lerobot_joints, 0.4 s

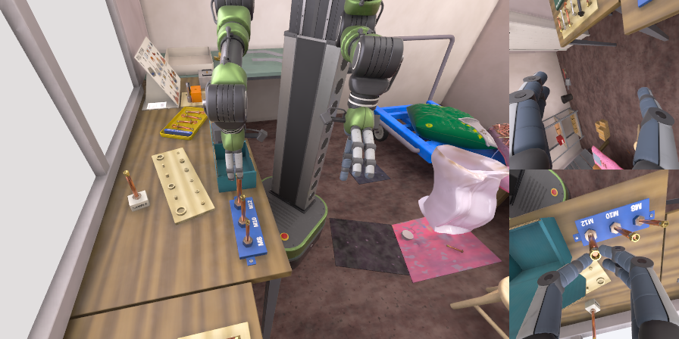R joints -40 36 36 0 -108 -3, 467 117 161, 3 8 -100, 74 67 7, 10, tips 0 -11 145, 12 14 147, -12 19 147. L joints 29 -23 122 0 -94 1, 380 389 258, 62 35 -71, -61 -35 -71, 126, tips 0 75 145, 12 -74 147, -12 -74 147. Torso joints 829. Base. Camera 817 478 601, -58 -49 -65, -65 76 1
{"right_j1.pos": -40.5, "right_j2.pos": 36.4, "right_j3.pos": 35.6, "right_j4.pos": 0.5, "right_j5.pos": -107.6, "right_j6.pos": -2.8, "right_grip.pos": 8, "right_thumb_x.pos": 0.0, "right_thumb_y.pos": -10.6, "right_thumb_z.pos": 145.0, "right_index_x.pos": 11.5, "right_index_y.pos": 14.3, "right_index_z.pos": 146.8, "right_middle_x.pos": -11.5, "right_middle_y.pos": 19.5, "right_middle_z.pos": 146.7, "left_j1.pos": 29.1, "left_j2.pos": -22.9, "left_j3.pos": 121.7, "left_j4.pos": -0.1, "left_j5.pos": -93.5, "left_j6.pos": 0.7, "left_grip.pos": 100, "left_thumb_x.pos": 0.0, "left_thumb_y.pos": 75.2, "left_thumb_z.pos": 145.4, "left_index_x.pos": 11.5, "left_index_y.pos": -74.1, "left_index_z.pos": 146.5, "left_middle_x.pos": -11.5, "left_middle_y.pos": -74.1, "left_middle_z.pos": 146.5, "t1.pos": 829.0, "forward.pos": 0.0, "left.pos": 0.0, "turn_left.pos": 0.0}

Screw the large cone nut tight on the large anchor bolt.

{"right_j1.pos": -37.2, "right_j2.pos": 31.2, "right_j3.pos": 44.5, "right_j4.pos": 20.5, "right_j5.pos": -105.6, "right_j6.pos": 31.2, "right_grip.pos": 0, "right_thumb_x.pos": 0.0, "right_thumb_y.pos": 1.4, "right_thumb_z.pos": 139.4, "right_index_x.pos": 11.5, "right_index_y.pos": -3.4, "right_index_z.pos": 139.4, "right_middle_x.pos": -11.5, "right_middle_y.pos": 19.4, "right_middle_z.pos": 146.8, "left_j1.pos": 29.1, "left_j2.pos": -22.9, "left_j3.pos": 121.7, "left_j4.pos": -0.1, "left_j5.pos": -93.5, "left_j6.pos": 0.7, "left_grip.pos": 100, "left_thumb_x.pos": 0.0, "left_thumb_y.pos": 75.2, "left_thumb_z.pos": 145.4, "left_index_x.pos": 11.5, "left_index_y.pos": -74.1, "left_index_z.pos": 146.5, "left_middle_x.pos": -11.5, "left_middle_y.pos": -74.1, "left_middle_z.pos": 146.5, "t1.pos": 829.1, "forward.pos": 0.0, "left.pos": 0.0, "turn_left.pos": 0.0}
